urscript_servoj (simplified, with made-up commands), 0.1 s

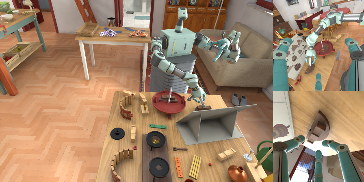R joints 96 29 -114 83 127 -48 -109, 599 -59 77, 15 51 -85, -96 28 -1, 43, tips 0 -48 147, 16 10 147, -19 11 148. L joints 64 39 -18 125 -105 89 -96, 424 79 403, 23 -92 -32, -90 -32 28, 142, tips 0 82 147, 71 -41 147, -71 -41 147. Torso joints 284. Base. Camera 1367 -901 940, -74 28 -61, 34 94 3
right: servoj([1.6742, 0.5012, -1.9826, 1.4542, 2.2178, -0.8343, -1.9027])
right: rq_move(177)
right: set_thumb([0.000, -0.048, 0.147])
right: set_index([0.016, 0.010, 0.147])
right: set_middle([-0.019, 0.011, 0.148])
left: servoj([1.1150, 0.6794, -0.3152, 2.1825, -1.8298, 1.5474, -1.6734])
left: rq_move(0)
left: set_thumb([0.000, 0.082, 0.147])
left: set_index([0.071, -0.041, 0.147])
left: set_middle([-0.071, -0.041, 0.147])
set_torso([0.284])
set_base([0.000, 0.000, 0.0000])

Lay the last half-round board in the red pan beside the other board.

right: rq_move(191)
right: set_thumb([0.000, -0.051, 0.147])
right: set_index([0.010, 0.006, 0.147])
right: set_middle([-0.011, 0.007, 0.147])
